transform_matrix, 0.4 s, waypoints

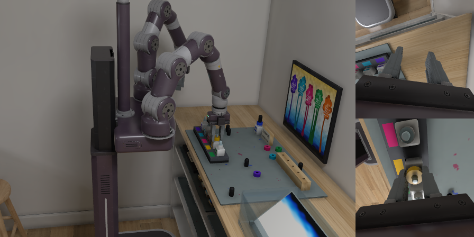R 362 5 87, 0 0 -100, 100 4 0, 29. L 256 387 204, 0 0 -100, 45 89 0, 46. Base. Camera -152 -1610 898, 18 90 -40, 98 -18 4
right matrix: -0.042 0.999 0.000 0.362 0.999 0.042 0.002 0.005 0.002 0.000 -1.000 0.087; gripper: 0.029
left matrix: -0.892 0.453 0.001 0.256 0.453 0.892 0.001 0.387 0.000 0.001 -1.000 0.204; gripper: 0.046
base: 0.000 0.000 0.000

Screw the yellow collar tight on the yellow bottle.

right matrix: 0.643 0.766 -0.001 0.362 0.766 -0.643 0.000 0.005 -0.001 -0.001 -1.000 0.087; gripper: 0.022
left matrix: -0.892 0.453 0.001 0.256 0.453 0.892 0.001 0.387 0.000 0.002 -1.000 0.204
